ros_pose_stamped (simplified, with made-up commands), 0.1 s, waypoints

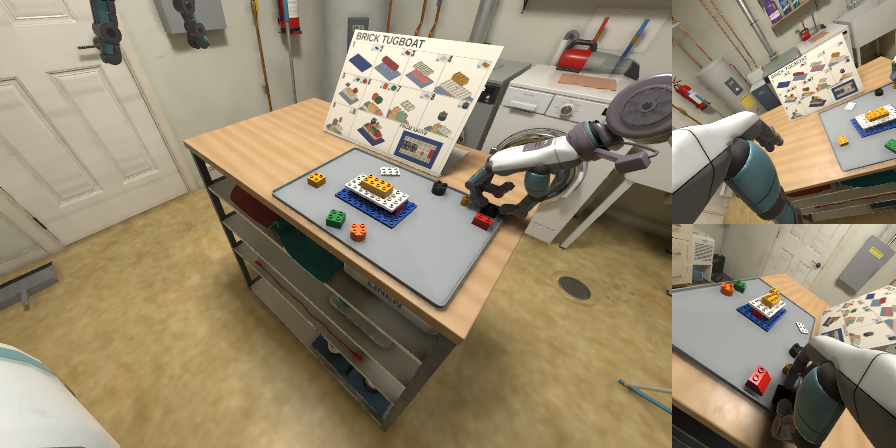R 780 -57 14, -1 0 -100, 20 98 0, 9, tips 24 38 133, 26 79 136, 9 54 93. L 536 496 300, 0 0 -100, -100 0 0, 119, tips 21 14 152, 30 -130 154, 6 -130 154. Camera 254 39 363, 64 35 -69, 48 -88 0
right_pose: {position: {x: 0.7800, y: -0.0566, z: 0.0144}, orientation: {x: -0.100, y: -0.995, z: -0.001, w: 0.003}}
right_gripper: {position: 0.0088}
right_thumb: {thumb_x: 0.0243, thumb_y: 0.0376, thumb_z: 0.1331}
right_index: {index_x: 0.0262, index_y: 0.0795, index_z: 0.1356}
right_middle: {middle_x: 0.0086, middle_y: 0.0542, middle_z: 0.0927}
left_pose: {position: {x: 0.5363, y: 0.4958, z: 0.2996}, orientation: {x: 0.707, y: -0.707, z: 0.000, w: 0.000}}
left_gripper: {position: 0.1190}
left_thumb: {thumb_x: 0.0214, thumb_y: 0.0135, thumb_z: 0.1519}
left_index: {index_x: 0.0299, index_y: -0.1296, index_z: 0.1536}
left_middle: {middle_x: 0.0057, middle_y: -0.1301, middle_z: 0.1545}

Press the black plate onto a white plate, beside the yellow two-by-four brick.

right_pose: {position: {x: 0.7801, y: -0.0566, z: 0.0098}, orientation: {x: -0.104, y: -0.995, z: -0.001, w: 0.003}}
right_gripper: {position: 0.0091}
right_thumb: {thumb_x: 0.0242, thumb_y: 0.0377, thumb_z: 0.1332}
right_index: {index_x: 0.0261, index_y: 0.0796, index_z: 0.1356}
right_middle: {middle_x: 0.0086, middle_y: 0.0550, middle_z: 0.0919}
left_pose: {position: {x: 0.5363, y: 0.4960, z: 0.2995}, orientation: {x: 0.707, y: -0.707, z: 0.000, w: 0.000}}
